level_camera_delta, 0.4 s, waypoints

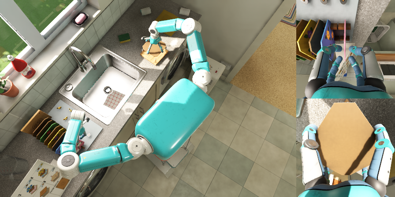R 15 1333 948, -1 100 0, 64 1 77, 126, tips 0 -81 118, 81 0 118, 0 79 119, -79 0 119. L -481 1255 213, -28 87 -42, 92 36 13, 28, tips 0 20 123, 21 0 123, 0 -21 123, -20 0 123. Base. Camera 1438, -2 93 35, 100 3 0

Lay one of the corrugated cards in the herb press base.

R500509502501500500500t500507503i489500504m499488505r512500505 L500500500500500500499t500500500i500500500m500500500 B500500500
